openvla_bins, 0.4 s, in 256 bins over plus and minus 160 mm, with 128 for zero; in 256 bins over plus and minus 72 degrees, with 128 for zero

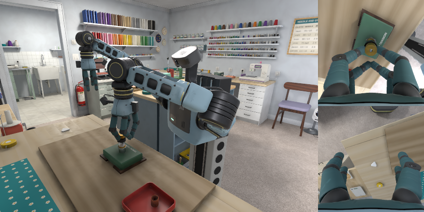R -345 -102 875, -1 95 31, 46 28 -84, 112, tips 19 -66 131, 19 66 131, -19 66 131, -19 -66 131. L -112 99 590, -1 95 31, 40 -28 87, 19, tips 19 17 130, 19 -18 131, -19 -6 126, -19 5 126. Base. Camera 384, 1 -95 -31

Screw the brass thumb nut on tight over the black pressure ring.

128 128 128 128 128 128 255 128 128 128 128 128 128 128 128 128 128 128 128 126 128 126 128 147 134 7 127 124 124 128 134 120 128 133 122 128 123 122 128 128 128
